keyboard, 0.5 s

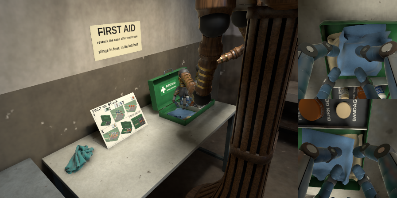R 375 727 1637, -11 99 0, 5 1 -100, 37, tips 0 -29 179, 28 0 179, 0 28 179, -28 0 179. L 241 726 1519, 0 100 10, -100 0 -5, 50, tips 0 35 179, 35 0 179, 0 -35 179, -35 0 179. Base. Camera 1678, -2 40 92, 100 5 0

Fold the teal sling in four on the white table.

R> d3 r36 w2 k1 l1 L> a9 r33 s10 k1
